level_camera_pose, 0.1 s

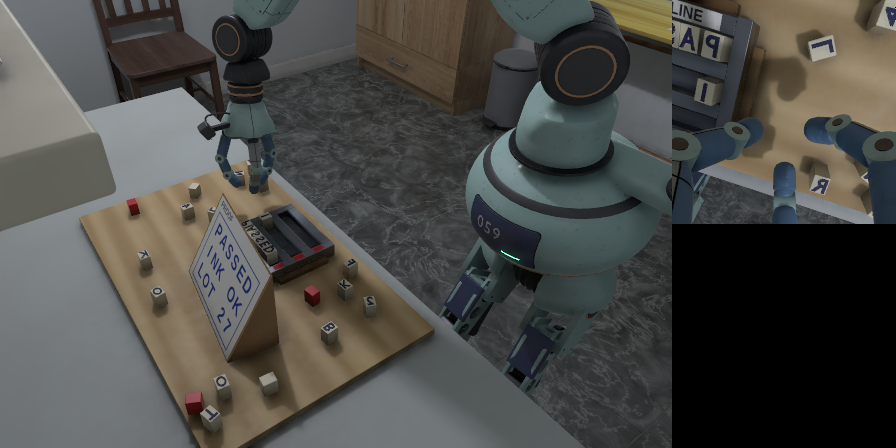R -158 554 822, -2 98 -20, -36 18 92, 35, tips 0 -26 146, 22 13 147, -22 13 147. Base. Camera 1429, 0 62 78, 100 0 0
R461638455498598480464518592035t500500500i500500500m500500500 B500500500

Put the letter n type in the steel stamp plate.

R456639466495597477475521594035
